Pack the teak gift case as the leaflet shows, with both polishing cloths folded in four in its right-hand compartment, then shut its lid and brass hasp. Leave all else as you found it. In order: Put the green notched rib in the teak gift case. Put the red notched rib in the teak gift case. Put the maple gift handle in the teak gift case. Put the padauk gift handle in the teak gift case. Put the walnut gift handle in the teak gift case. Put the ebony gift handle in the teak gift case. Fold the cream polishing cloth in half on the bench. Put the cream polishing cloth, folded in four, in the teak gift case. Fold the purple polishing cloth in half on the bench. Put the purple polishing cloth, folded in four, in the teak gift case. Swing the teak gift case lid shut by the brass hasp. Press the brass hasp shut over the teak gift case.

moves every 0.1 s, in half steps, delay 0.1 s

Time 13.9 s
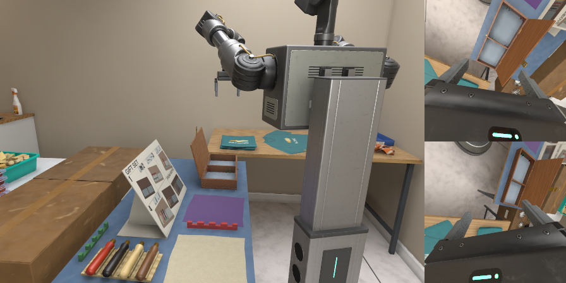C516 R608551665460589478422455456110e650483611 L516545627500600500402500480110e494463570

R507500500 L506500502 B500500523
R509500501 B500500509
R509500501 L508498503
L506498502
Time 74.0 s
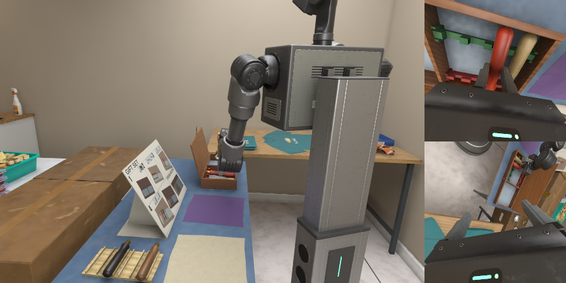C516 R595551666462589475426455450110e641483615 L511647599488599501492500400027e518598521

L500520500499500487500
hold
L500502500500500497500
hold
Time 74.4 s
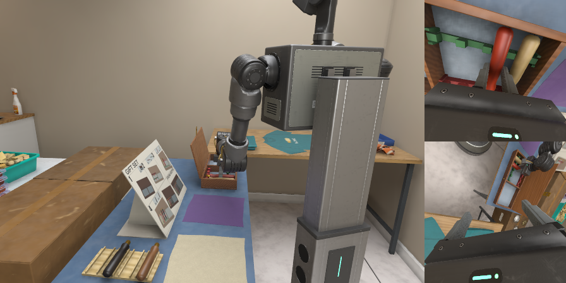C516 R595551666462589475426455450110e641483615 L511651599495600500492500400027e522598521

L500500500
L500500500500500500510
L500500500500500500507
hold
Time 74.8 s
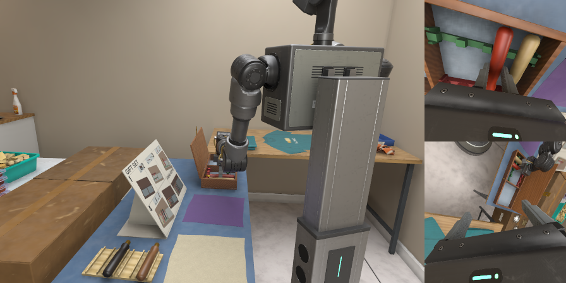C516 R595551666462589475426455450110e641483615 L511651599495600500492500400031e522598521

hold
L500496500
L500482500
L500464497
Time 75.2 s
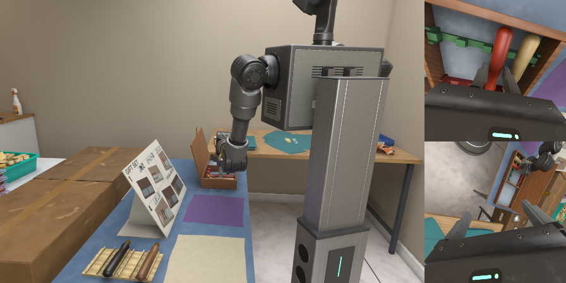C516 R595551666462589475426455450110e641483615 L511650599495600500492500400034e522598522

L495446484500506503503
L489436465499512504500
L479450437497520508500e507514456
L471472414497528510500
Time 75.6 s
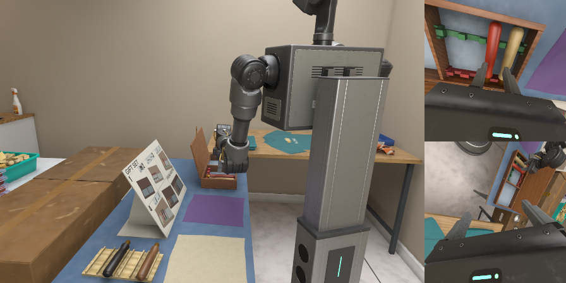C516 R595551666462589475426454450110e641483615 L509639594493600501486500401037e523599519

L465484398496532512500
L463486394498534513500
L464488392496534512500
L464490390496532512500
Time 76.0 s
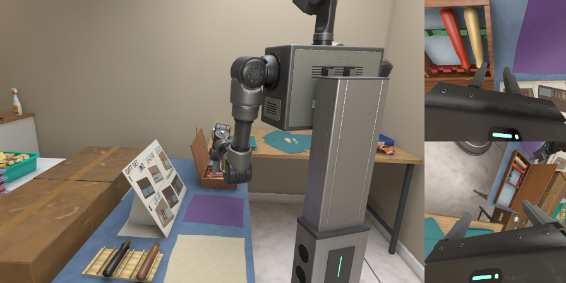C516 R595551666462589475426454450110e641483615 L502635573485599503463497407037e524603502

L467492389495528511500
L468492388490526510500
L468494388489522509500e514492406
L468498385487520508500e515486405
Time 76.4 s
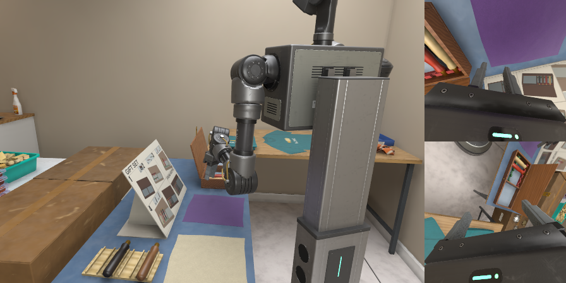C516 R595551666462589475426454450110e641483615 L495633550478597502446489417037e525604481

L472498386487518508500e515480402
L476498386487514508500
L482498383486512505500
L485498385486512502500
